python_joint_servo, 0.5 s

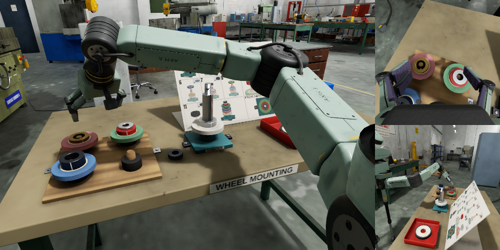R joints 30 104 -78 97 -109 80 -119, 852 203 129, 63 10 -77, 16 -99 0, 111. Torso joints 544. Base. Camera 188 247 359, 81 -40 -42, -45 -89 -3
arm.servo_j([0.518, 1.814, -1.359, 1.693, -1.905, 1.400, -2.079])
arm.gripper.move(0.111)
torso.move(0.544)
base.move(0.000, 0.000, 0.000)

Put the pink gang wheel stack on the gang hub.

arm.servo_j([0.374, 1.721, -1.470, 1.595, -2.013, 1.297, -2.087])
